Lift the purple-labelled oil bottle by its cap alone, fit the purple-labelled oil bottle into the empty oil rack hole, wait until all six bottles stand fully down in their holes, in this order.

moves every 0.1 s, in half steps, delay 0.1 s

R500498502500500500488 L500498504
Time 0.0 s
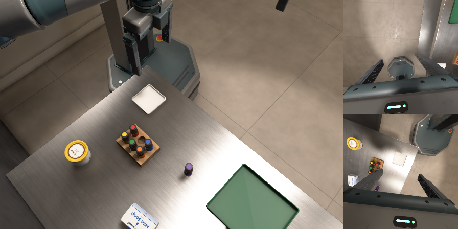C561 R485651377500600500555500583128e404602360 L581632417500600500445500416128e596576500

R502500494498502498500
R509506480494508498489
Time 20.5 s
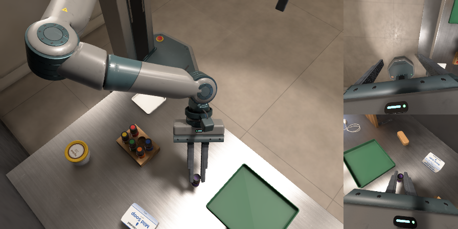C561 R516694302501577436400500499021e436612350 L581632417500600500445500416128e596576500

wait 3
R500484502
R498468502
R498436502e490476503
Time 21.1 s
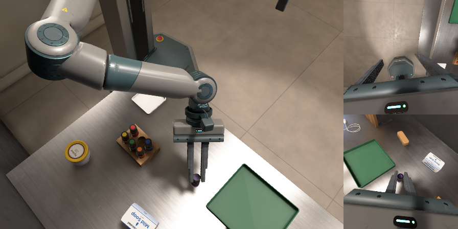C561 R516694302501577436400500499021e435612350 L581632417500600500445500416128e596576500

R494412508
R479394521
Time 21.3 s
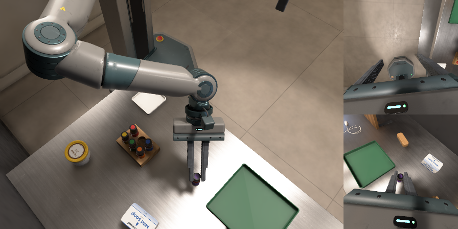C561 R516691302501577436400500499021e434611350 L581632417500600500445500416128e596576500

R458394538
R429418556
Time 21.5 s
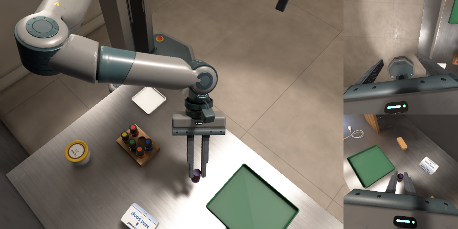C561 R514680304501577436400501499021e429608351 L581632417500600500445500416128e596576500

R408448571e409512521
R396476580e405528525
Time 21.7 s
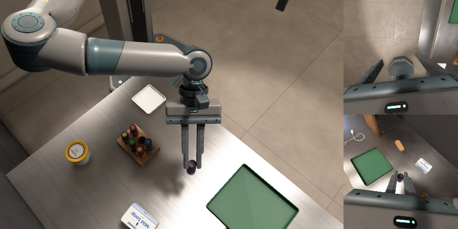C561 R508673309502577436400501498021e420609353 L581632417500600500445500416128e596576500

R393490586e402534531
R391498586500502502500
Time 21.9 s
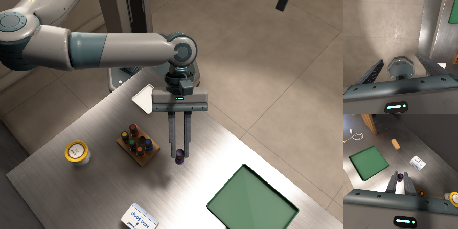C561 R499671315502577436400501498021e411611356 L581632417500600500445500416128e596576500

R391502586
R398510581
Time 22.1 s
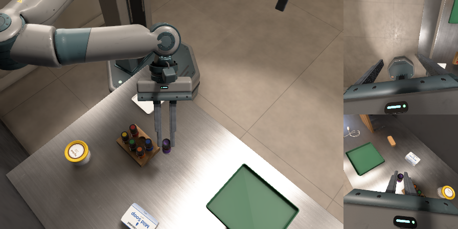C561 R493671321502577436400501498021e407613357 L581632417500600500445500416128e596576500

R410520573
R433540554
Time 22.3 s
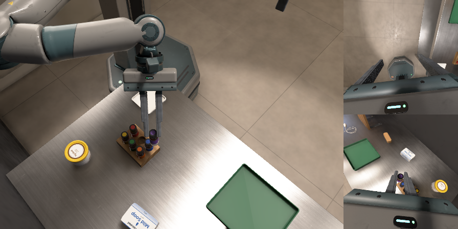C561 R484671328501577436400501499021e399618361 L581632417500600500445500416128e596576500

R458558534500500502500
R479562517
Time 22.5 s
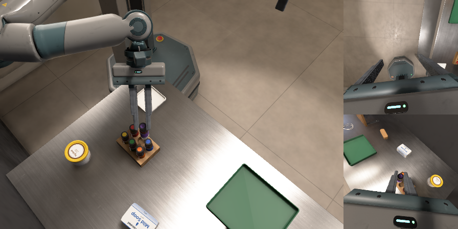C561 R477674333501577436400501499021e393622365 L581632417500600500445500416128e596576500

R494556508
R498542506
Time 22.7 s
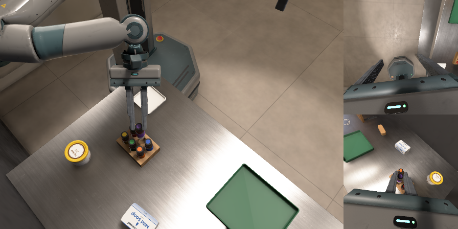C561 R475681335500577436400500499021e391623366 L581632417500600500445500416128e596576500

R500528504
hold
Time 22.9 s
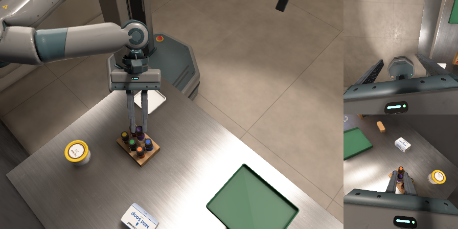C561 R475684335500577436400499499021e391623365 L581632417500600500445500416128e596576500

hold
hold
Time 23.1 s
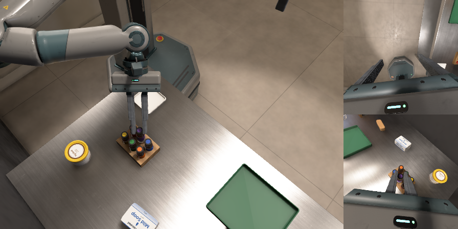C561 R475686335500577436400500499021e391623365 L581632417500600500445500416128e596576500

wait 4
R500500502
R500502502
